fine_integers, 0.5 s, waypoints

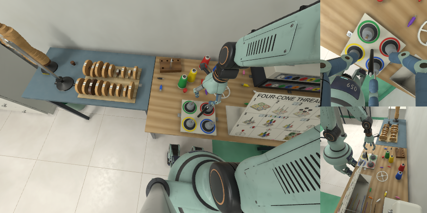R 314 27 215, -1 0 -100, 10 -100 0, 61, tips 0 -38 147, 33 19 146, -33 19 147. Base. Camera 29 216 740, 36 4 -93, 11 -99 0
31446,2693,21500,-31363,-1548,130,6069,0,-3848,14680,3306,1905,14642,-3325,1920,14684,0,0,0

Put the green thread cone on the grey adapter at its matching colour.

36310,5082,19409,-28535,-13085,94,6068,0,-3805,14676,3287,1899,14636,-3312,1901,14677,-3,-11,0
